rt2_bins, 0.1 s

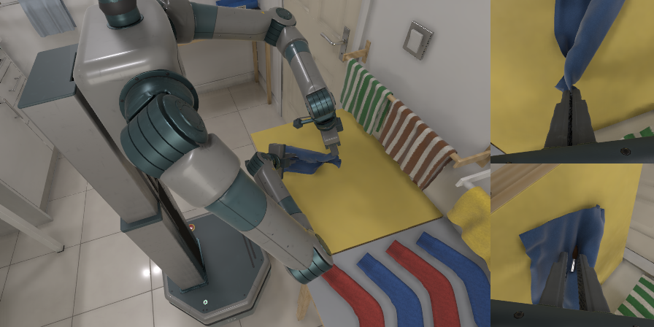R 449 62 788, 65 43 -62, 32 59 74, 16. L 569 -34 880, 34 0 -94, 25 96 9, 2. Base. Camera 132 -585 1641, 12 63 -77, 95 -30 -9

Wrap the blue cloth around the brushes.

0 128 128 128 128 128 128 224 128 128 128 128 128 128 255 128 128 128
